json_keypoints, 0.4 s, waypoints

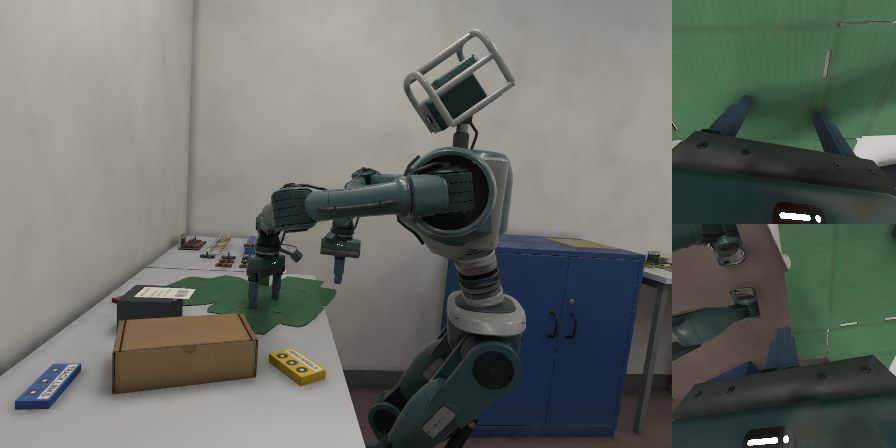R 325 -88 62, 1 0 -100, 100 7 1, 0. L 495 51 15, 1 0 -100, 25 97 0, 88. Base. Camera 71 1118 379, 22 -97 -12, -97 -23 8
{"right": {"points": [324.2, -87.8, 181.6, 315.2, -88.3, 61.5, 335.1, -86.9, 61.7]}, "left": {"points": [494.3, 51.2, 134.8, 509.0, 103.4, 14.9, 481.7, -1.2, 14.8]}, "base": [0.0, 0.0, 0.000]}

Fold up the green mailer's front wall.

{"right": {"points": [320.9, -85.6, 180.2, 311.2, -84.9, 60.2, 331.2, -84.9, 60.3]}, "left": {"points": [494.5, 52.5, 117.9, 509.0, 103.7, -2.4, 481.7, -0.8, -1.7]}, "base": [-0.1, 0.0, 0.000]}
